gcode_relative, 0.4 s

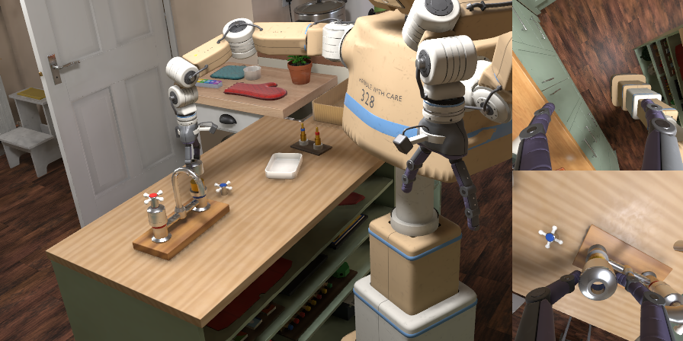R 405 -529 175, 1 0 -100, 61 79 1, 46, tips 0 -31 146, 0 31 146. L 366 455 483, 2 0 -100, 0 -100 0, 126, tips 0 75 146, 0 -74 147. Base. Camera 1003 1102 1015, -39 -80 -45, -87 49 -10

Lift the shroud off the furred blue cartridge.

T1 G91 G1 X-0.1 Y-0.4 Z17.5 A0.0 B0.0 C0.0 S31.1
